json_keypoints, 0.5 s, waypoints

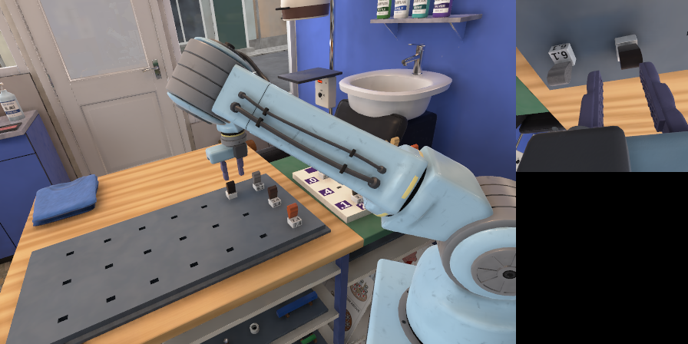R 566 -269 100, 0 0 -100, 63 78 0, 34. Base. Camera 178 362 495, 41 -78 -48, -91 -41 -10
{"arm": {"points": [566.0, -269.1, 220.4, 548.9, -290.0, 100.4, 582.8, -247.9, 100.4]}, "base": [0.0, 0.0, 0.000]}

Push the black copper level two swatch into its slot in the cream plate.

{"arm": {"points": [579.4, -265.0, 217.9, 562.6, -286.0, 97.9, 597.2, -244.6, 98.0]}, "base": [-0.1, -0.2, 0.000]}
